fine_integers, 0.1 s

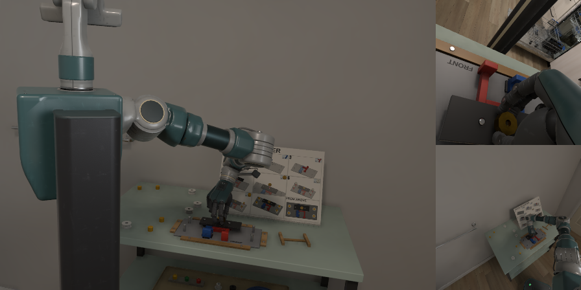R 241 -518 904, -1 -1 -100, -54 84 -1, 21, tips 15 26 124, 24 60 126, 6 63 125, -10 41 64, -21 39 58. Base. Camera -828 108 1478, 85 -47 -23, -47 -88 7
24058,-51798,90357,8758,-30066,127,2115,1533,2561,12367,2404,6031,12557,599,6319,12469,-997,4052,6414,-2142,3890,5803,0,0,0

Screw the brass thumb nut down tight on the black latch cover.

24411,-51779,90292,1090,-31359,129,547,1633,4161,11967,2204,4931,12157,599,5319,12169,-997,4052,6114,-2042,3990,5503,20,-14,6
